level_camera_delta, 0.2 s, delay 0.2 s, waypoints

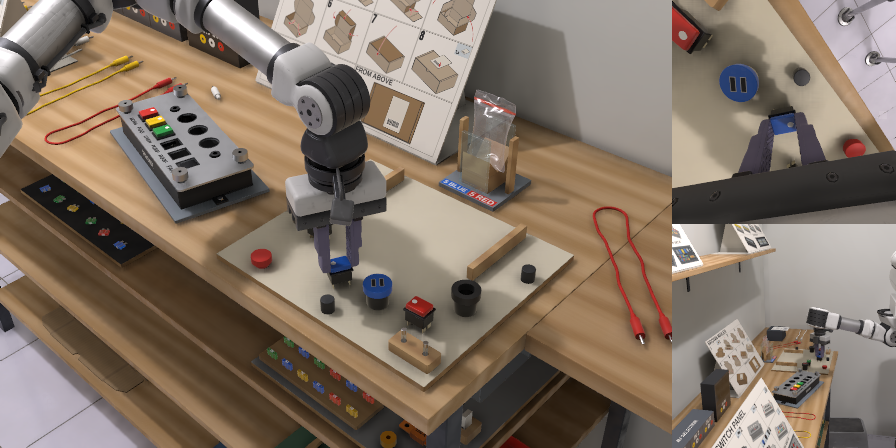R -23 685 845, -1 100 1, -95 0 -31, 26. Base. Camera 736, -2 60 80, 100 4 0

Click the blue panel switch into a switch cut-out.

R498472502500499500474 B500500500
